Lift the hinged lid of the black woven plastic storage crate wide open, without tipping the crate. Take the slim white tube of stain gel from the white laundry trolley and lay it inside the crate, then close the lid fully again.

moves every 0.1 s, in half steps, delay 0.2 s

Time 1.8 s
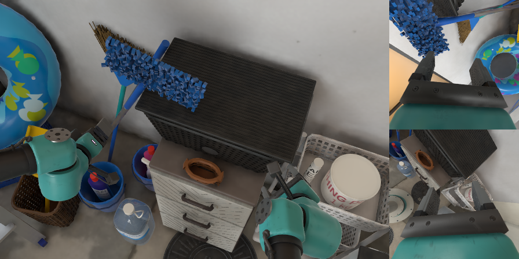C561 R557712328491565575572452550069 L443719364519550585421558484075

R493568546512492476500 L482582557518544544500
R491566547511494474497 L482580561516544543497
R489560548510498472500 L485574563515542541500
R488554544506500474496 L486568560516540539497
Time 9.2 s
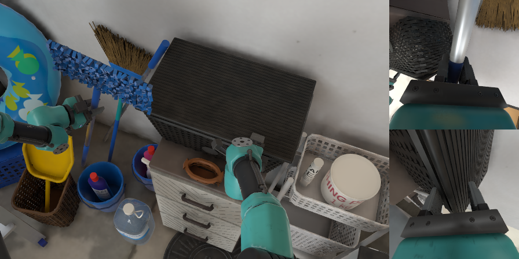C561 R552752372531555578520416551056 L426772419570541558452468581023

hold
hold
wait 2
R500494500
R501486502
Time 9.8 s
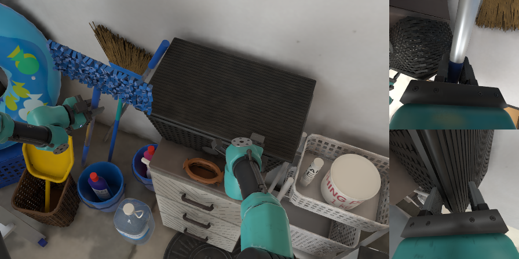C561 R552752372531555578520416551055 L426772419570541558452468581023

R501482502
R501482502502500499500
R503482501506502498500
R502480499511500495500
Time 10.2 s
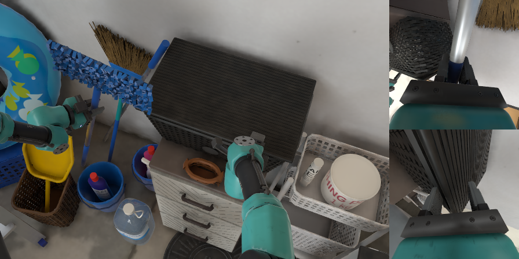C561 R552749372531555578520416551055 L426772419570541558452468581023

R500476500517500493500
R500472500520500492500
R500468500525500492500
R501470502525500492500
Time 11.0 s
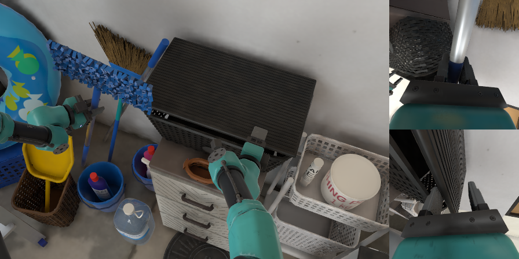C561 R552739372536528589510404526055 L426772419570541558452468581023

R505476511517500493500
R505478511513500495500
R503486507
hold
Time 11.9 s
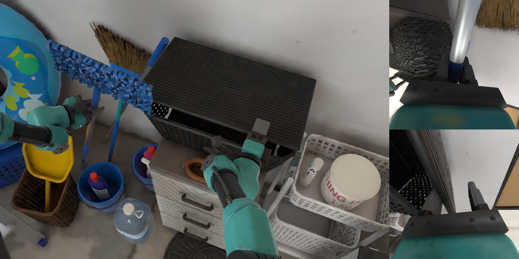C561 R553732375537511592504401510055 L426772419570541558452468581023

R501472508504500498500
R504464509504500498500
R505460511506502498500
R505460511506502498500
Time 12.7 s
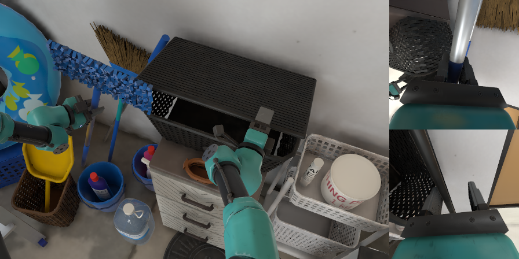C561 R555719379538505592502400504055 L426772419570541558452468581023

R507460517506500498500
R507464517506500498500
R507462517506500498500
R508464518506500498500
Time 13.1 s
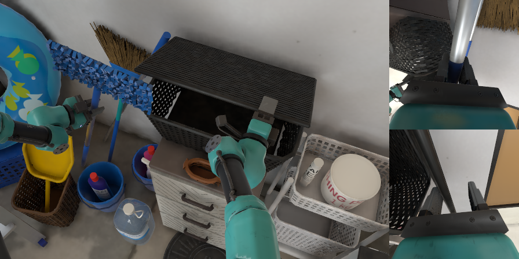C561 R556711382538501592501400501055 L426772419570541558452468581023

R508464520 L500502500
R509466522504500498500
R509466522506500498500
R509466522506500498500
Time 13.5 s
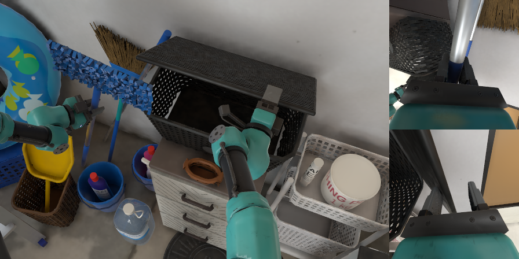C561 R558703386538498592499400498055 L426773419570541558452468581023

R509466522506500498500 L499502503
R508468525506500498500 L502502510
R509470527 L506502519498500501500
R511470526504500498500 L509502533496498502500
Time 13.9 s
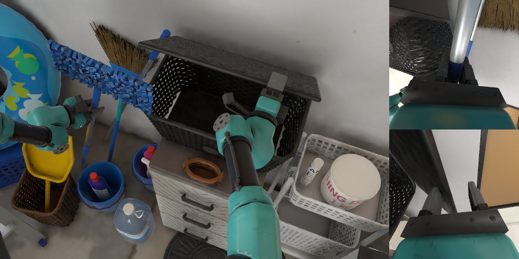C561 R560696391538493592498400494055 L426773419570541558452468581023

R511472526506500498500 L514504544496498502500
R510478524 L517504551494498502500
R508480520504500498500 L517504556494498502500
R504488509 L517506556494498500500
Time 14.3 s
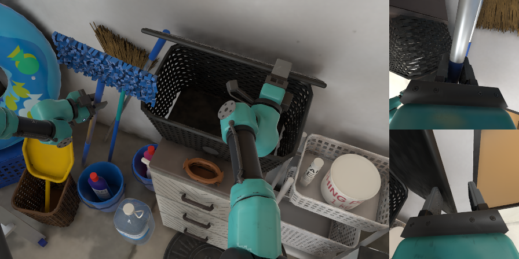C561 R562690397538490592496400491055 L429772427569544558451470582023

R501496502 L516506554496496500500
R494502492 L515506548496496502500
R488508481496500502500 L513506542496498502500
R474518469491500504500 L509506531
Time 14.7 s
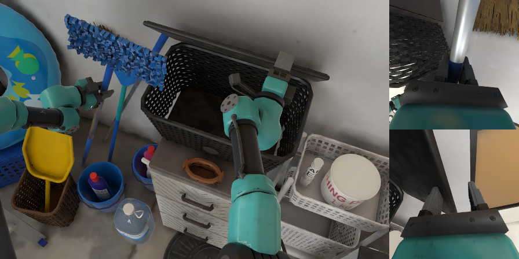C561 R563688399538489592496401490055 L433772438567547557450472582023

R461528464487500505500 L504506520
R444546465480500508500 L499504509500500500500
R432562465472500511500
R421578472467500514500
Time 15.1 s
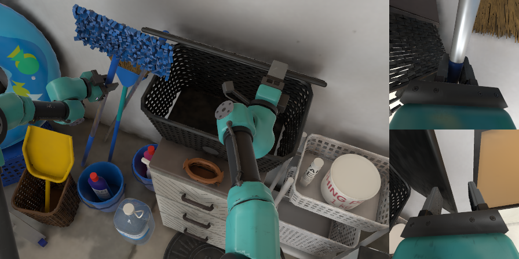C561 R556693392538497592499400497055 L435772444566549556449474582023

R420590479465500515500
R420596485464498513500
R421602487462498513500
R422604489461498516500
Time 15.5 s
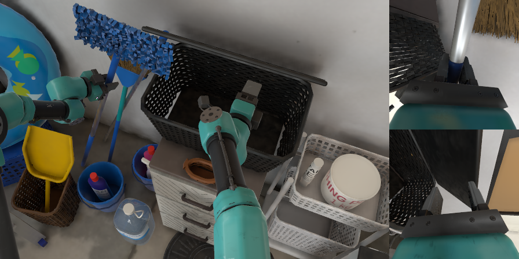C561 R540710386538523590509403521055 L435772444566549556449474582023

R424602488461498516500
R428602493462498513500
R429604501462498513500
R440598512467498514500
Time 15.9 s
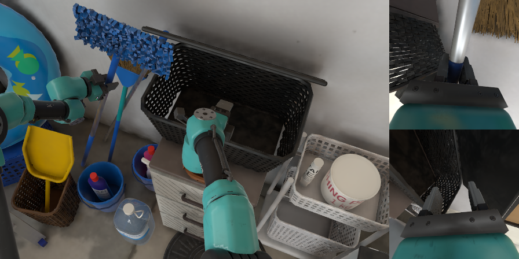C561 R523732383533550580518414547055 L435772444566549556449474582023

R450594521471498514500
R466582523479498511500
R482568518485498506500
R491554510493498503500
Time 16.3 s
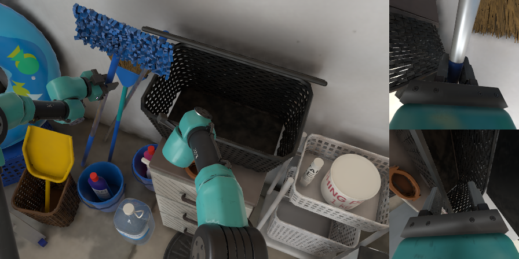C561 R510752386526570566525429566055 L435772444566549556449474582023

R494542502
R498524496
R499514498
R499508498
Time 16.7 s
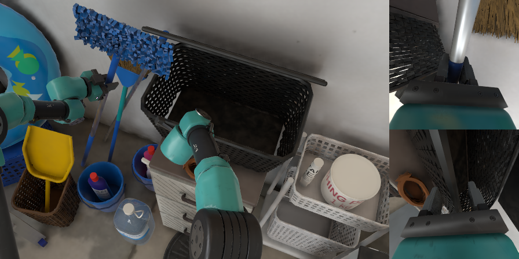C561 R509763388524574563526432569055 L435772444566549556450474582023

hold
R500500500
hold
hold
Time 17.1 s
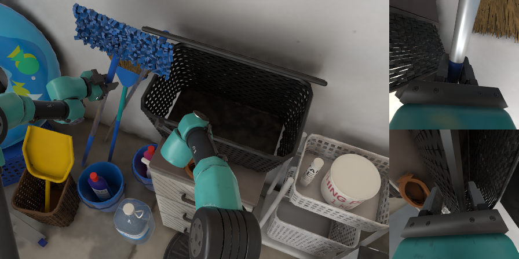C561 R509764387524574563526432569055 L435772444566549556450474582023

R499500498
R498500496
R497500493 L499506503
R494500490
R492500486 L498506501
R494500485 L498506501
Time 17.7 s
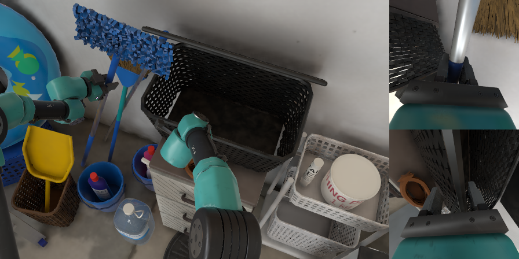C561 R508764386524574563526432569055 L435772444566549556450474582023

R493500483 L499506503
R491500484 L500508506
R492500486 L501508513
R493502488 L503508518500498500500
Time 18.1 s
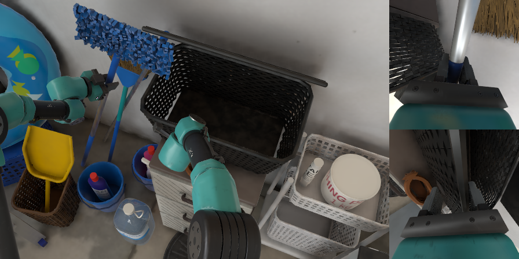C561 R507764383524574563526432569056 L436772444566549556450474582023

R493502488 L505508522498498501500
R493502488 L507508523
R495502487 L506508526
R495502487 L506510526498498501500
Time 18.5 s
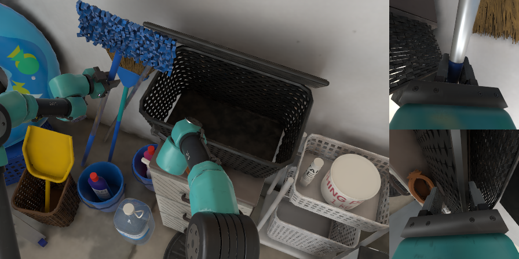C561 R505764381524574563527432569056 L437773448566550556449475582023

R494502490 L508510525
R494502492 L508510525498500501500
R496494495 L506510526497500499500
R497486499 L506508526
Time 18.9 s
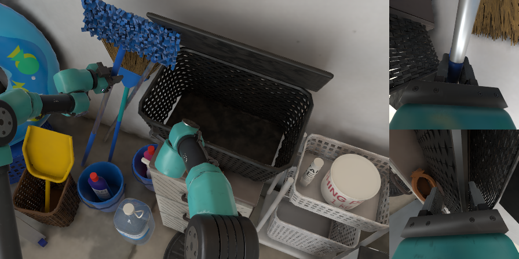C561 R505764379524574563527432569056 L439773453565552556448476582023

R500468500 L505510524498498501500
R500456500 L507510523
R498446496 L507510521
R498442490 L506510519500500500500
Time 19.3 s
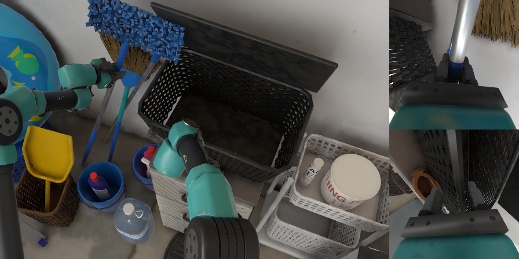C561 R504759379524574563526432569055 L441774458564553556448477582023

R507444480501498497500 L502508514499500498500
R521454472501494493503 L500508511
R548468465503490486500
R576478460504486479500
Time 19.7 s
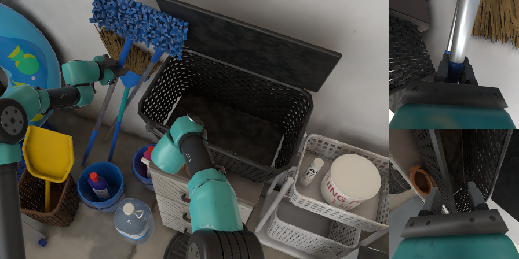C561 R504748376524573564525432569055 L442774461563554555448477582023

R602488454506482472500
R616496450506478467500
R621498448506476467500
R622498450505478465504
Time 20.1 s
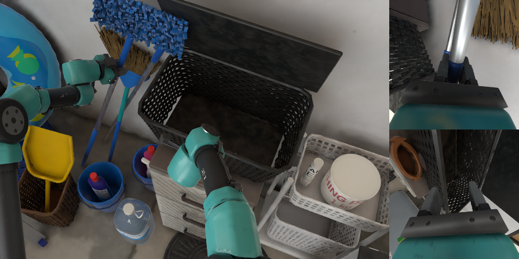C561 R520743367528567568507427568058 L442774462564554555448477582023

R626498450504478464500 L498506501500498500500
R624498453503476464504
R626500459501476465500
R623504467499476466500
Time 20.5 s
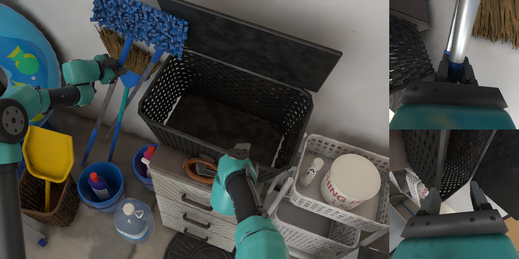C561 R550742355531556577472428563063 L442774462564554556447477582023

R624510475496476463500
R620516481493476462503
R616528493491476463500
R612542504488474462500
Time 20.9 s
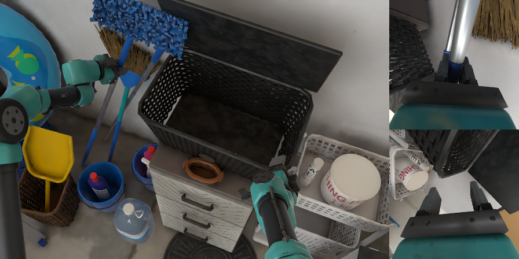C561 R573743348529550582447438557063 L442774462564553556447477582023

R600560517487472462500
R586578530485470463500
R572594539485468465503
R556604542488466470500
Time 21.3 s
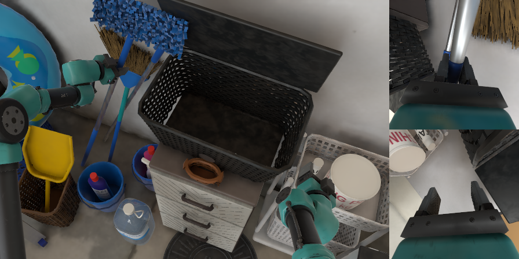C561 R599754349525550583419464546066 L442774462564553556447477582023

R544610544489466472500
R533606543492468475500
R525592535494472481497
R520576527494478485500
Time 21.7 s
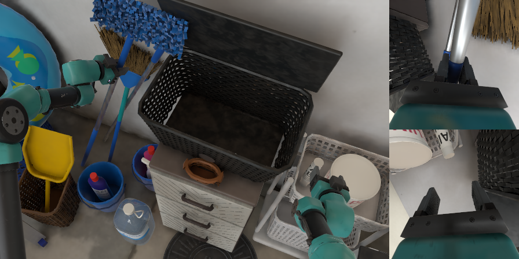C561 R610776358515554583404488526069 L442774462564553556447477582023

R513554521497484488500
R508536514500490494500
R505520507498494496500
hold
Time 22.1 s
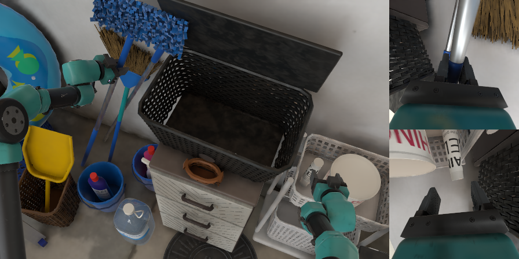C561 R614790363508555583401498511066 L442774462564553556447477582023

hold
hold
R499504507 L498508501
R499508513500500500496 L499508503
R497516523 L500508504498500501500
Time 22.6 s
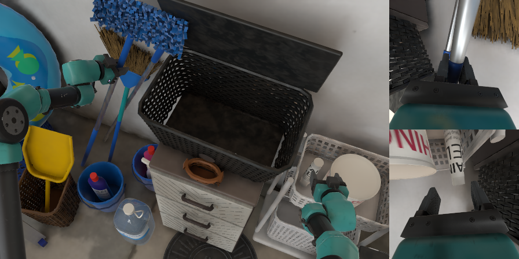C561 R614792363507556583400499509066 L442774462564553556447477582023

R496522532500500500495 L500510506
R494526539 L500510506
R496526543
R497526540 L497508503
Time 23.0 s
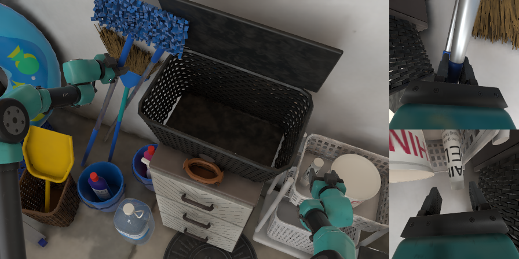C561 R614795369507556583400499509059 L443774463563554555447478582023

R500524532500500500497
R501520528
R501516523
R501512517
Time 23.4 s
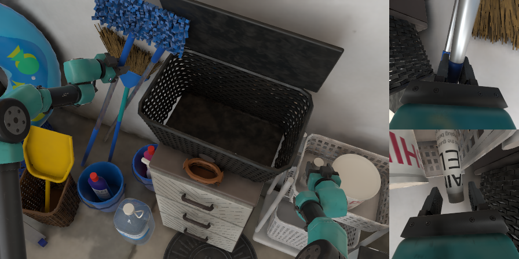C561 R613801377507556583400499509056 L443774464564554555448478582023

R502508510
hold
R501500502
R500500500500500500460
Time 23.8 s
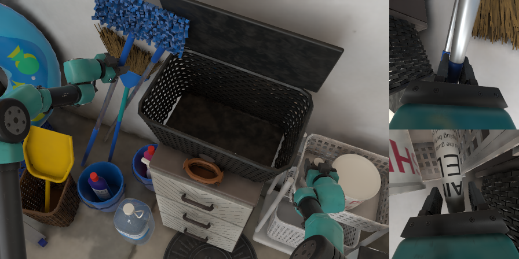C561 R614803380507556583400499509056 L443774464563554555447478582023

R500500500500500500460
R500500500500500500460
R500500500500500500460
hold
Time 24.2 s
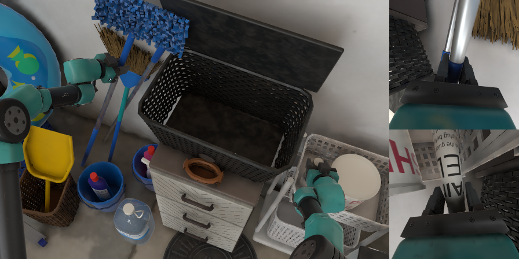C561 R614803380507556583400499509037 L443774464564554555447478582023

hold
hold
R500494500
R500486500
R498468501
